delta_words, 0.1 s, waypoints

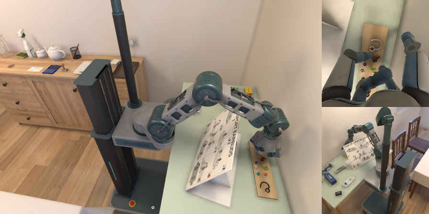R 441 793 559, 18 97 17, 69 0 -72, 33, tips 0 -26 158, 93 0 158, 0 26 157, 24 0 99. Base. Camera 864, -3 66 75, 100 5 0

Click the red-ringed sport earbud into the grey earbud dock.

R down 5 near 3 cw 1 close 1t500500500i500500500m500500500r500500501 B500500500
